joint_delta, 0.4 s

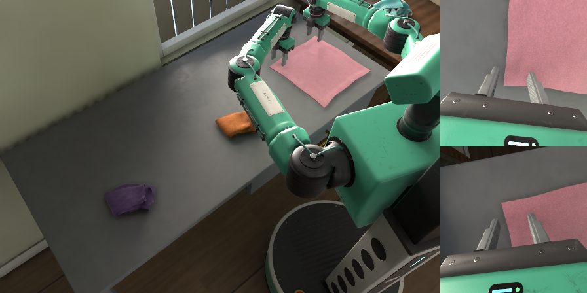R joints 88 10 -93 34 84 -88 93, 821 -198 794, 2 -14 -99, -93 -37 3, 50. L joints 88 7 -93 54 92 -87 -20, 732 15 792, -4 -1 -100, -92 -38 4, 50. Torso joints 485. Base. Camera -300 597 1842, 54 -16 -83, -31 -95 -2

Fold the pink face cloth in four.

R482490500483489518491500 L482497497489488514496500 B500500500
